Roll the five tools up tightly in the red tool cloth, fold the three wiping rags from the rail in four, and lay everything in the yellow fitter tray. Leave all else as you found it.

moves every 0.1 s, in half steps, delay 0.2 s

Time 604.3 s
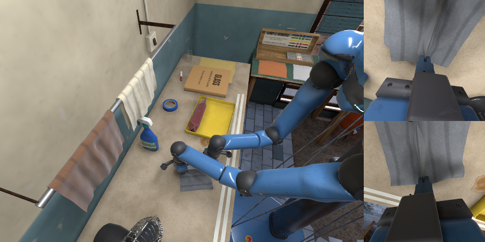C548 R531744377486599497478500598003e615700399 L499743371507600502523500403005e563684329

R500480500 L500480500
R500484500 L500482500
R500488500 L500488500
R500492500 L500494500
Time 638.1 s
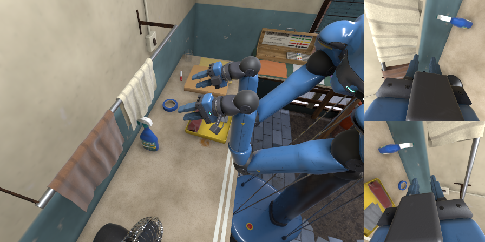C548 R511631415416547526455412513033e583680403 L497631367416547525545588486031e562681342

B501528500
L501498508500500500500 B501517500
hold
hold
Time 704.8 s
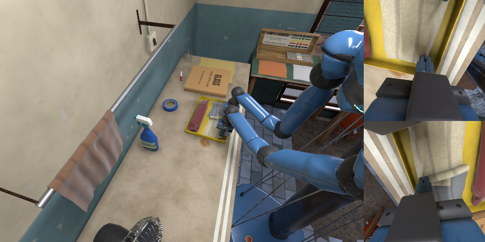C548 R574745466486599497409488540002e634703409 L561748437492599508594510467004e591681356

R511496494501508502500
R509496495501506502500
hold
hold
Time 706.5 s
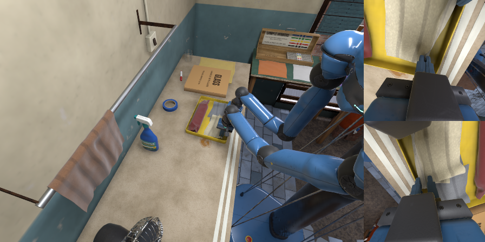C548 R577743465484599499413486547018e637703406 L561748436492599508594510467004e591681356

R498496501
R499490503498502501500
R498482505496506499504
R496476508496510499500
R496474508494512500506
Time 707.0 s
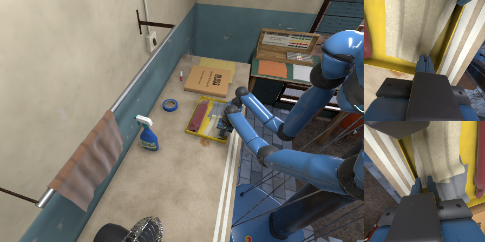C548 R576742465484599498413487548018e636703407 L561748437492599508594510466004e591681356

R496472508494512500500
R496476506494510500507
R498482505496506501500
R499490503498504501500
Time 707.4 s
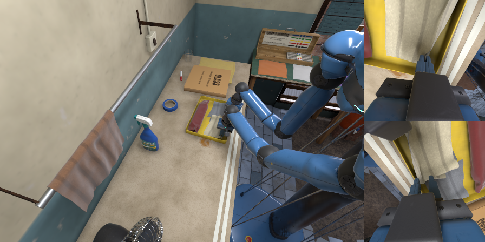C548 R575736467483598495418489556026e633702411 L561748437492599508594510467004e591681356

hold
hold
R498498501 L500500500500500500510
R499496503501500502500 L500500500500500500509
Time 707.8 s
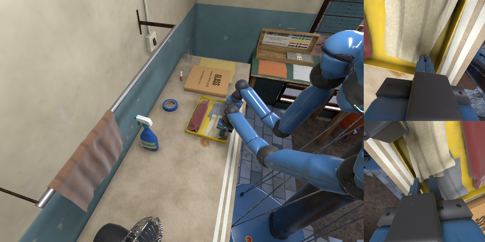C548 R575734467483598494419490558026e632702412 L561748437492599508594510467004e591681356

R499494503503498503500 L500498500
R499492503504496505503 L502498499500500500516
R497490503504496505500 L502498499
R497488503504498505500 L502496499500500500509
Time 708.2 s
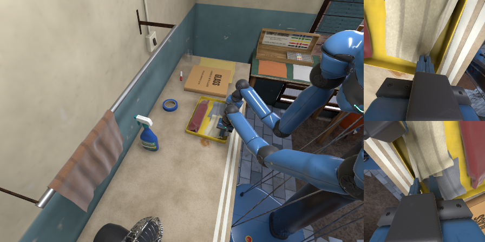C548 R575733468481598495419487557026e633702411 L561748437492599508594510466013e591681356

R495484504505496507500 L500490500
R493480505507496508500 L502484499
R490474508510496511500 L501474497
R487468506511494513500 L501468497500500500504
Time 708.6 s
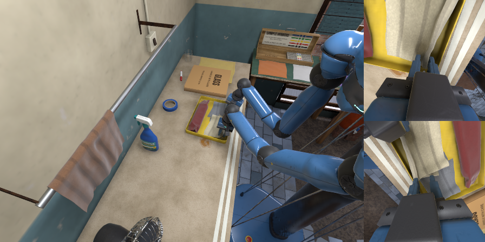C548 R574730469476597499418480554029e633702411 L562746437492599508594510466022e592681356

R485464505511492513500 L499462498
R483464506511492513500 L499460498
R482466504510494511500 L496458495501500504500
R480466498510492509503 L490458489502500506500
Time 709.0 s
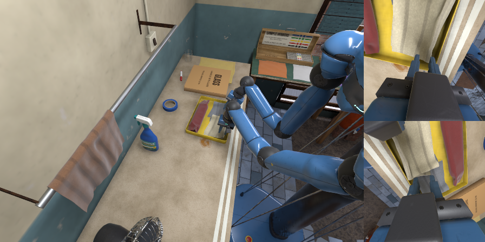C548 R570722470466594505418468547029e634702410 L562737436492599508594510466026e592682355

R477464493510490509500 L483454481501498510500
R473462488510490511500 L476450472501496515503
R471462483510492511500 L469448464502496518500
R469462479510492509500 L463446460503496520504
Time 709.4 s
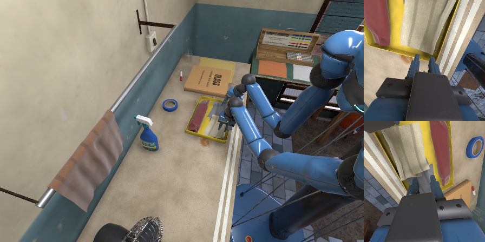C548 R565714469459590510418458539032e633702411 L558727432484598510593518468026e593684352

R466462476510490509500 L459444455503496522500
R466460474510490509500 L456442452503496522505
R466458469510492509500 L455442450503496522500
R465458468508494510500 L454442448504496524500
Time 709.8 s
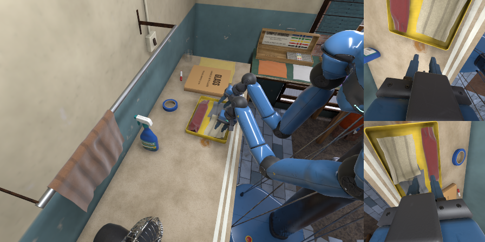C548 R558706464451586514419450530032e632702411 L549715422468594512590534472031e593689346

R465458468506494511500 L456442447503496522500
R467456467506496511500 L459442449505498520500
R467452465506498511500 L459440449504500518500
R466450463504498511500 L461438448503500516500
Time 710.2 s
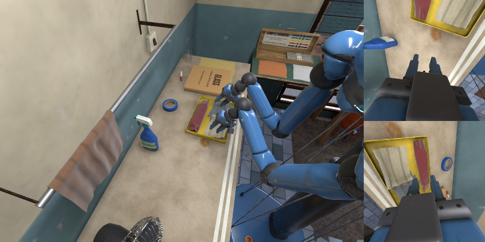C548 R550696457444582516422442524032e630702411 L539702411453587515583549475031e593692339

R466446457504500511500 L460436446503498516500
R464442451504500511500 L459432444504498518500
R465440447503498514500 L458428440504500518500
R463438443503500514500 L457428437503500516500
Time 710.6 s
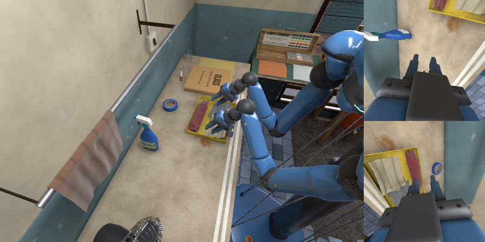C548 R542684447438576519427435521032e624701412 L530687399443580517577560477031e592693336

R462438439504500511500 L456428435503500516500
R459436436504500511500 L456428435503500516500
R460436433502500512500 L456430435503498516500
R461438431502498512500 L456432433505498515500
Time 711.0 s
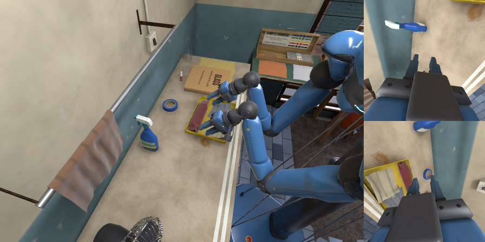C548 R534670434431569521434428519032e613699411 L521671384434572520569569479031e587693334

R461442431501498510500 L457434432505500513500
R461442431501500510500 L459438432503500514500
R463446430503500509500 L459444432502500512500
R463452430503500508500 L461448431503500509500
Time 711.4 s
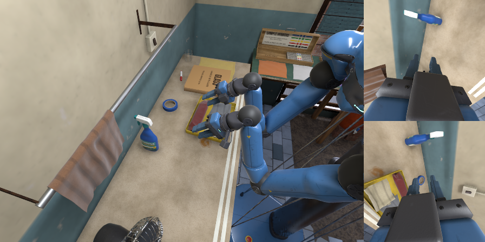C548 R525657418425563522440422518032e599694405 L511656369426564522561577481031e579691332

R464456432501500508500 L464454432503498509500
R466462433501500508500 L464462434503498509500
R468466433502500506500 L464466434503500508500
R467468429502500506500 L465470430500500506500
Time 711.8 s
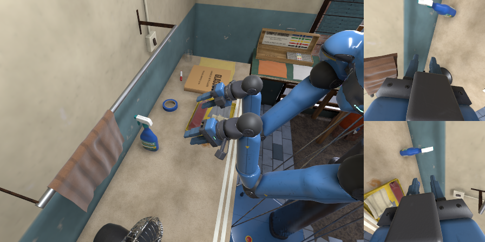C548 R517647403422558523445418517032e590688395 L503646354422558524555582484031e569688327

R464472426502498506500 L466472425500500506500
R462472420502498506500 L462472422502500506500
R462472416502500506500 L461474418502500506500
R462472414500500506500 L462476416502500506500
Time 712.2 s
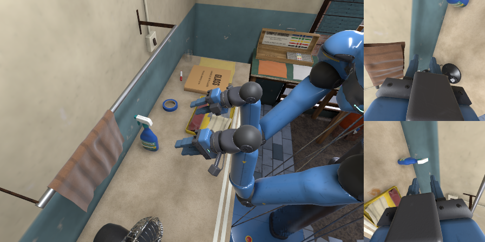C548 R509641387420554524448416515032e585683384 L494640338419554524552584484031e560686317

R463474413500500506500 L465476417502498506500
R464476415502500506500 L464476420502498506500
R465476419502498506500 L465478423501500504500
R467478425 L468480426501500504500
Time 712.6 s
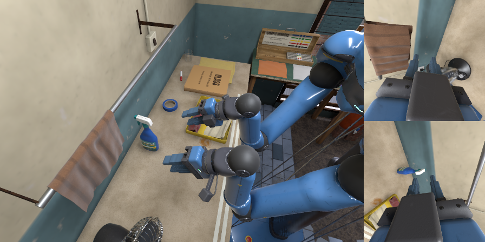C548 R500635367418551525451414515032e582675372 L486635319417550525548587486031e553683304

R469482430501500504500 L472482431
R474484437501500504500 L475486439501500504500
R479486446499498504500 L478488450
R483488457 L484490459
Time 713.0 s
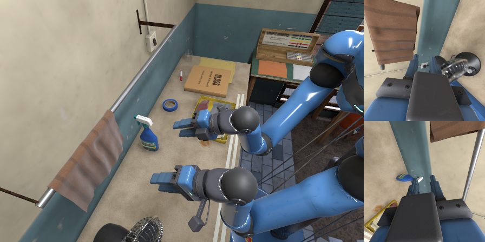C548 R493631352416548525454412514032e580668363 L479631304416548526546588486031e550680292

R488490472501500502500 L488492472499500503500
R492494484 L493494486
R497498492 L497498492
L499498498
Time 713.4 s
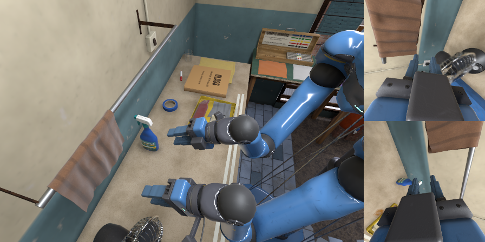C548 R490629344416547526455412513032e579664359 L476629297416547526545588486031e549678287

hold
hold
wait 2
B500504500
B500513500
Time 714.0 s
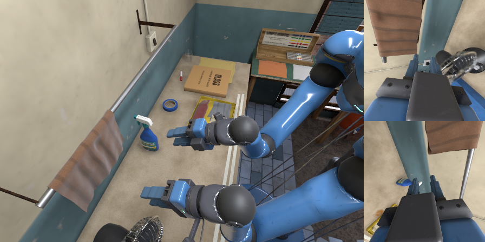C548 R490629344415547525455412513032e579664359 L476629297415547526545588486031e549678287

B501524500
B501531499
B501531499
B501523500
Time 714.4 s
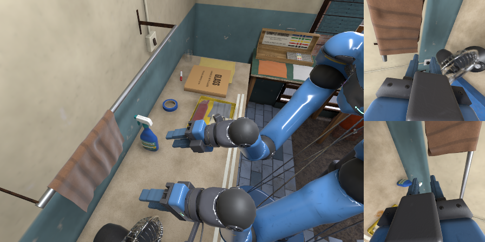C548 R489629339415547525455412514032e577664351 L474629292415547525545588486031e546678278

B500511501
hold
hold
hold
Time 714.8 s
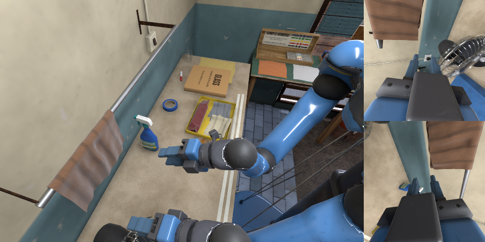C548 R485630326416547526455412513032e575664344 L471630279416547526545588487031e545678272

hold
R495502485
hold
hold
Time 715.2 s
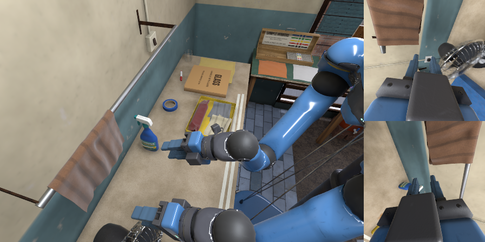C548 R486629331415547525455412514032e575664345 L472629284415547525545588486031e545678273

hold
hold
hold
hold
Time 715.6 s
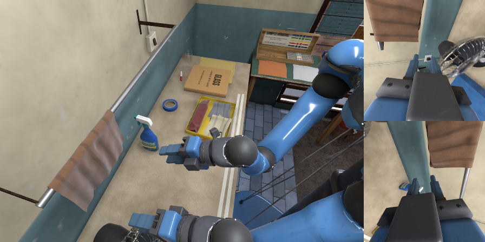C548 R486629329415547525455412513032e575664344 L472629282415547526545588486031e545678272

hold
hold
hold
R495490504 L495490504
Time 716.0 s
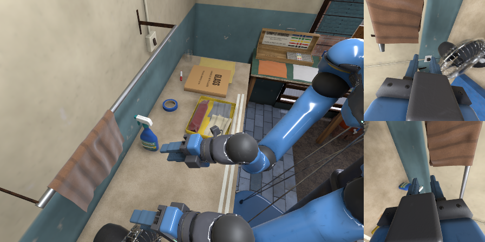C548 R486629329415547525455412513032e575664344 L472629282415547526545588486031e545678272

R488478508500500500503 L487478506500500500503
R476464510500500500503 L476464510
R465454510 L465452510
R458444513 L457444511
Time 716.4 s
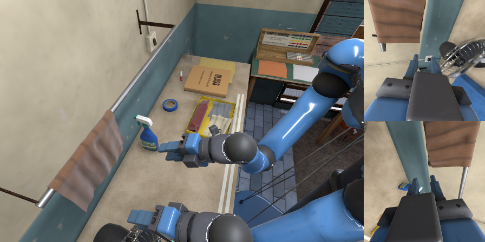C548 R484626330415547525455412513032e572660344 L470626283415547526545588486031e540674273

R453440516 L454440514
R451440517 L452440515
R453444516 L452442515500498500500
R459452516 L457452515
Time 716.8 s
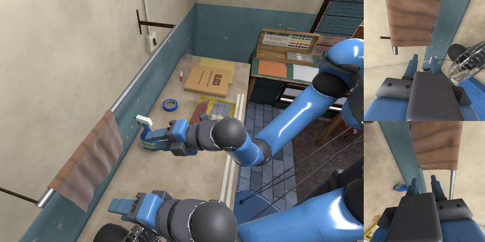C548 R474614333416547526455412513035e563648345 L460614286416547526545588486034e530661274

R462464513 L462464513501498502503
R463474511 L466476512501500502500
R465482510 L465482510500500500500
R467486509 L465488508
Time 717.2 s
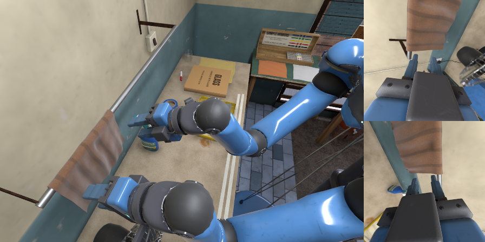C548 R464604337416547526455412513035e558637347 L450604289415547525545588487034e525652277

R466488512499500498500 L467488509499500498500
R468488511 L468490511
R469490509497498499500 L470490511
R474492509497498499500 L475492509499500498500
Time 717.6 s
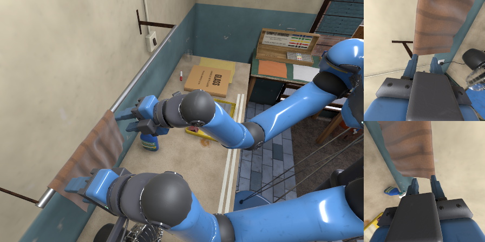C548 R456601339416548526454412514035e555630349 L442602291416549525547587486037e522646279

R479492507499500498500 L479492507
R486494503 L485496505499500498500
R491494503 L490496501
R496498501
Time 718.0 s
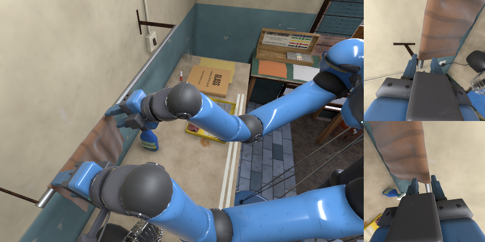C548 R451600341417550525453413514035e553625351 L436600293417550525548587486037e520643280

hold
hold
hold
hold
R500498500499500498500
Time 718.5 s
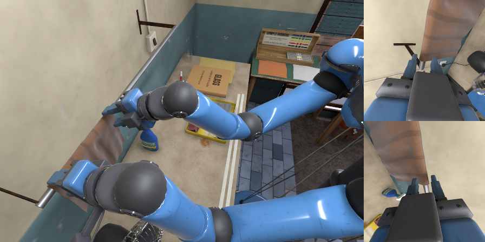C548 R450600341417549525453413514035e552624351 L436600293417550525548587486037e520642280

hold
hold
hold
R493502505 L492500503
R486504509 L483502506
